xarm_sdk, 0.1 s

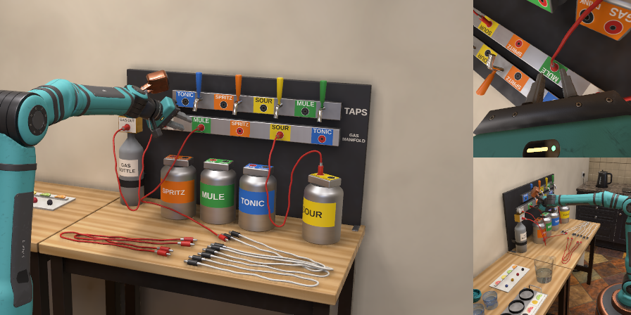R 819 -334 1097, 63 -66 -40, 24 66 -72, 30. Camera -1212 -557 1493, 97 2 -24, 3 -100 3
arm.set_servo_cartesian([819.4, -334.2, 1097.1, -119.1, 34.9, -153.9])
arm.set_gripper_position(235)

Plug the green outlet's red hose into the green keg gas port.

arm.set_servo_cartesian([789.5, -333.7, 1091.6, -123.7, 39.2, -165.5])
